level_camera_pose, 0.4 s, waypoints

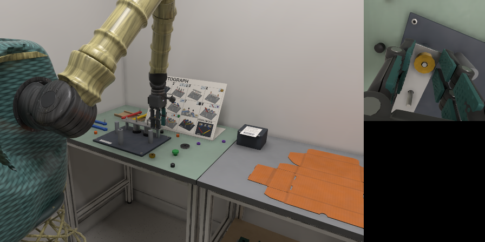R -103 474 1267, 1 100 0, -44 0 -90, 37. Base. Camera 563, 1 34 94, 100 -3 0
R474619567501600500456500410037 B500500500

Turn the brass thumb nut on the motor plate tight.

R474619567500600500538500407037
